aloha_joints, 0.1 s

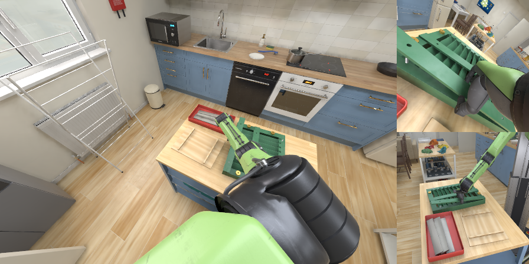R joints 21 32 54 -104 128, 370 -521 65, -2 -1 -100, -84 -54 3, 22, tips 17 21 106, 17 71 107, 6 45 63, -10 43 56. Torso joints 903. Base. Head -35 52. Camera 112 -43 802, 51 -35 -79, -57 -82 0
[0.359, 0.552, 0.936, -1.807, 2.230, 0.23, 0.017, 0.021, 0.106, 0.017, 0.071, 0.107, 0.006, 0.045, 0.063, -0.010, 0.043, 0.056, 0.903, 0.000, 0.000, 0.000, -0.609, 0.906]

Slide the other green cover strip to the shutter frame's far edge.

[0.347, 0.559, 0.983, -1.847, 2.231, 0.07, 0.017, 0.027, 0.105, 0.018, 0.065, 0.105, 0.006, 0.045, 0.063, -0.010, 0.042, 0.057, 0.903, 0.000, 0.000, 0.000, -0.608, 0.906]
